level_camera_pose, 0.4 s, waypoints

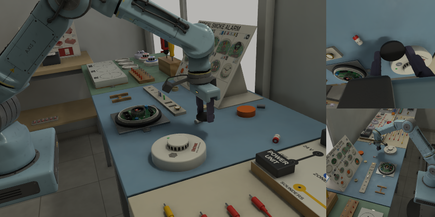R 81 314 720, 0 100 0, 32 0 -95, 49. Base. Camera 384, -4 38 92, 100 9 0
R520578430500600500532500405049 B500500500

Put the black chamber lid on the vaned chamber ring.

R487576455499600500533500406045
